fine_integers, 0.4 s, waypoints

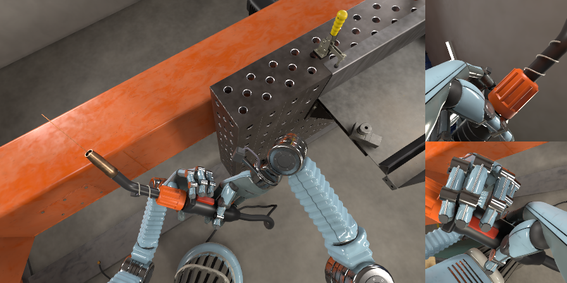R 352 -41 167, -98 18 -8, 15 45 -88, 20, tips 16 71 127, 25 112 126, 6 104 126, -11 113 121, -27 126 106. L 373 27 201, -76 -48 45, -64 38 -67, 66, tips 17 -52 129, 25 -129 127, 7 -139 128, -17 -138 124, -27 -124 106. Camera 337 -86 790, 32 15 -94, 24 -97 -7
35203,-4070,16697,-9985,-13659,6784,2019,1642,7134,12651,2501,11209,12611,633,10398,12578,-1119,11268,12107,-2700,12623,10607,37257,2717,20112,-1707,-11833,12596,6559,1655,-5199,12922,2507,-12890,12742,696,-13926,12757,-1708,-13841,12431,-2749,-12356,10631

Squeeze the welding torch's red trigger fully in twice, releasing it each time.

done
